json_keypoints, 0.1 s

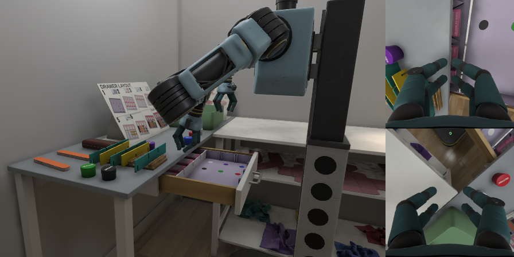R 342 -314 220, 0 0 -100, 66 75 0, 46, tips 19 -31 131, 19 32 131, -19 31 131, -19 -31 131. L 367 80 115, 27 2 -96, -96 -9 -27, 6, tips 19 10 130, 19 -12 131, -19 -12 131, -19 11 130. Base. Camera -50 875 384, 42 -88 -21, -90 -44 2
{"right": {"points": [341.7, -313.5, 339.5, 319.7, -338.4, 219.5, 363.5, -288.8, 219.5], "thumb": [18.6, -30.9, 131.2], "index": [18.6, 31.6, 131.3], "middle": [-18.6, 31.4, 131.2], "ring": [-18.6, -31.3, 131.3]}, "left": {"points": [335.2, 77.5, 230.5, 354.4, 78.9, 111.4, 379.6, 81.4, 118.3], "thumb": [18.6, 10.5, 129.7], "index": [18.6, -11.9, 130.8], "middle": [-18.6, -12.2, 130.9], "ring": [-18.6, 10.9, 130.3]}, "base": [0.0, 0.0, 0.000]}

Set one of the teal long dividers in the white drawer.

{"right": {"points": [341.8, -313.2, 339.5, 319.8, -338.1, 219.6, 363.6, -288.5, 219.5], "thumb": [18.6, -30.9, 131.0], "index": [18.6, 31.7, 131.3], "middle": [-18.6, 31.5, 131.1], "ring": [-18.6, -31.5, 131.2]}, "left": {"points": [377.0, 134.9, 276.7, 380.6, 135.5, 155.9, 409.2, 138.7, 160.2], "thumb": [18.6, 12.4, 130.5], "index": [18.6, -12.5, 131.0], "middle": [-18.6, -12.6, 131.0], "ring": [-18.6, 11.8, 130.4]}}
